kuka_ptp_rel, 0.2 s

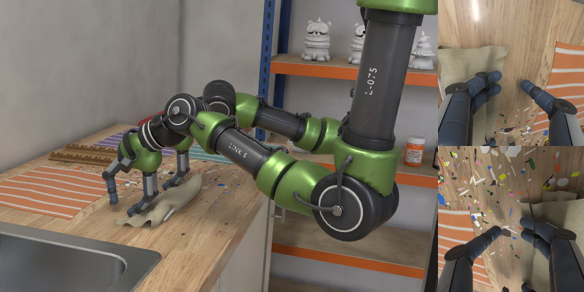R joints -24 -3 111 -24 -55 -153, 538 -77 937, 29 0 -96, -96 -1 -29, 28, tips 0 -23 145, 12 22 146, -12 22 147. L joints -22 -4 111 -23 -55 -153, 541 89 937, 30 0 -95, 95 1 30, 28, tips 0 23 146, 12 -22 146, -12 -22 147. Torso joints 697. Base. Camera 86 950 1330, 28 -92 -27, -95 -30 5

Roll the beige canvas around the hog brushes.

R: PTP_REL {A1 0.02, A2 -0.14, A3 -0.28, A4 -0.10, A5 0.38, A6 0.18}
R: GRIP(27.9)
L: PTP_REL {A1 0.08, A2 -0.11, A3 -0.24, A4 -0.03, A5 0.35, A6 0.09}
L: GRIP(28.4)
